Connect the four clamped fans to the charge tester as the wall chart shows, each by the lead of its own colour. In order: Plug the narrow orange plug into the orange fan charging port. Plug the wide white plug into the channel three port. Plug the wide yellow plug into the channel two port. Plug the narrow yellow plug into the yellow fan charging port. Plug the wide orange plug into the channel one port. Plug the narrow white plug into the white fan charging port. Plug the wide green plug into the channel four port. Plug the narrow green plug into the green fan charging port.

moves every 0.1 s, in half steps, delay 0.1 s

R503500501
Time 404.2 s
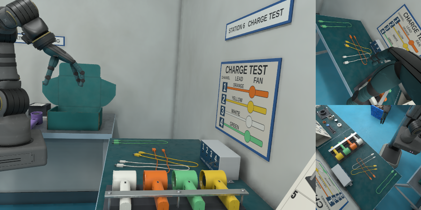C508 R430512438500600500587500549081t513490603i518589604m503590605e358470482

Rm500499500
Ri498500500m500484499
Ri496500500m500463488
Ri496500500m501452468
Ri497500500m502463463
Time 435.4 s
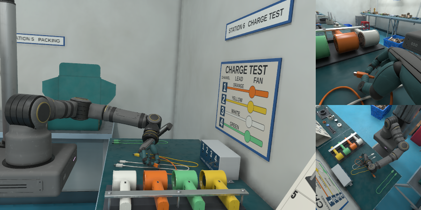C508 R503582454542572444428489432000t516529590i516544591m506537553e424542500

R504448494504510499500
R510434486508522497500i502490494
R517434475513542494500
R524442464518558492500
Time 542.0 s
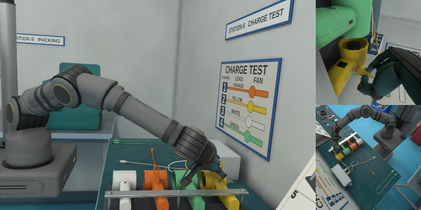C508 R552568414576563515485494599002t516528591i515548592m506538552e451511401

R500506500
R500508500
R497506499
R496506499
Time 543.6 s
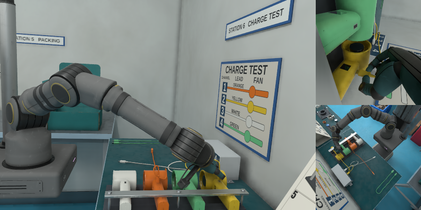C508 R551569414577563512489495599002t514529590i516549592m506538553e450509400

R497506499500506500500
R499508498500494500500
R503508497500482500500
R506508498500478500500
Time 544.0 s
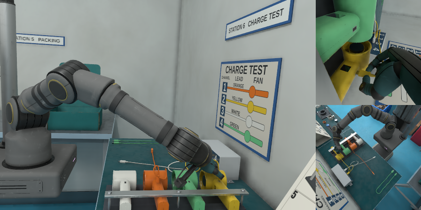C508 R550569414577562512489494599001t513529590i515549592m506538553e450509400

R506510498498482501500
R506510498499494503500
R504510499501508502500
R502510499500520500500
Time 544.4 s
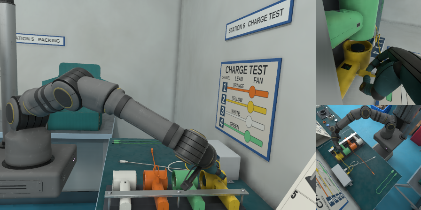C508 R551570414576563517482495598001t513530590i515549592m506538553e452513401

R497510499500522500500
R495510498500518500500
R495512498500506500500
R499512498500494500500
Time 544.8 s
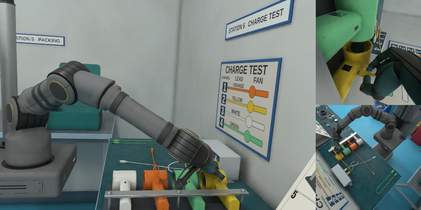C508 R551570414578563509493495600001t512530590i515549593m506538553e449509400

R501510497500482500500i505478483
R506510498501478502500
hold
R502510499499500503500
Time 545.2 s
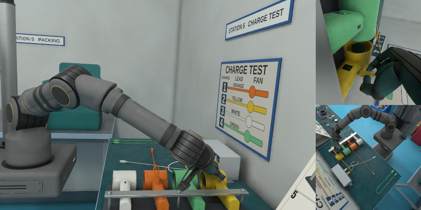C508 R551570414577562516484494599001t512530589i515549593m506538553e451511400

R500510500498508501500
R499510498498510501500
hold
hold
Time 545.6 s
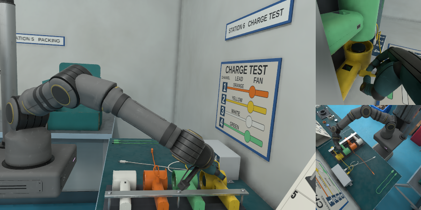C508 R551570414577563513487495599001t512530589i515549593m506538553e450511400

hold
hold
R502512499500506500500
R502512499500512500500
R499512498501512502500
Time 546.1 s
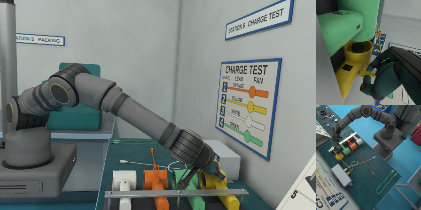C508 R551570414577562511490495599001t512530589i515549593m506538553e450510400

R497512497501508502500
R497512497501496502500
R499512498500486500500
R504512499500478500500
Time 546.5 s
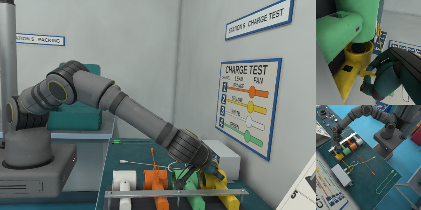C508 R551570414577563511490495599001t512530589i515549593m506538553e449509400

R506514498500478500500
R506514498501488502500
R504514499501500502500
R502514499501514502500
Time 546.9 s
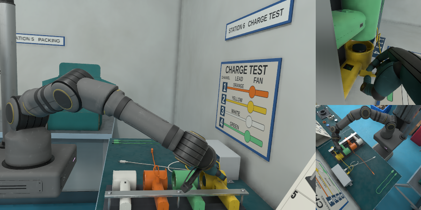C508 R551571414576563517483494598001t512530589i515549593m506538553e452513400

R500514500500522500500
R496510499500520500500
R496510499498514501500
R497510499499500503500
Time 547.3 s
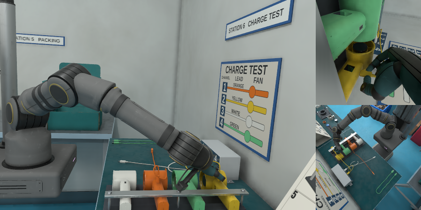C508 R551571414578562510492494600001t512530590i515549593m506538553e450510400

R499510498499490503500
R499510498501488502500
hold
hold
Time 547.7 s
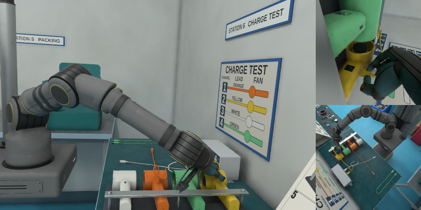C508 R551571414577563512489495599001t512530590i515549593m506538553e450511400

hold
hold
R502500499500500500500
hold
hold
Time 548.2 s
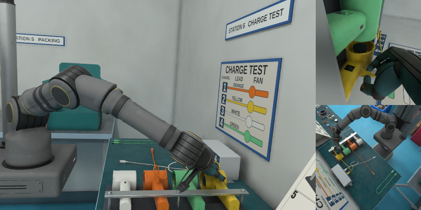C508 R551571414577563513488494599001t512530590i515549593m506538553e450511400

hold
R500500500
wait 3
Ri505479485
R500502500t502510495i502489494
R498508501t500499500i500499500
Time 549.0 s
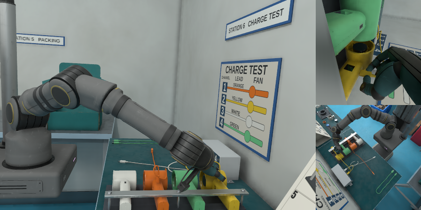C508 R551571414577563513488494599001t512530590i515548593m506538553e450511400

Ri500501500
R499510498t500498500i500502500
Rt501498500i500502500
Rt501497500i500503500
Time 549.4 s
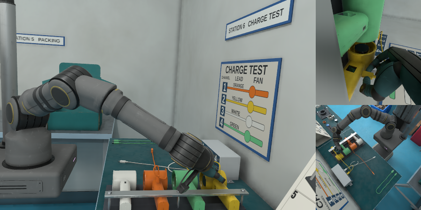C508 R551572413577563513488494599004t512527590i515551593m506538553e450512400

R500500500t501492501i499509499m500499504
Rt501494501i499510498m500500505
Rt501496500i499510498m500500505
Rt501499500m499500505
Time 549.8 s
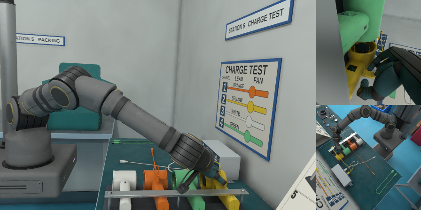C508 R551572413577563513488494599014t513521591i514559591m506537558e450512400

Rt501500500
R501498502m500499503
R496494501i500501501
R489490500i500500501
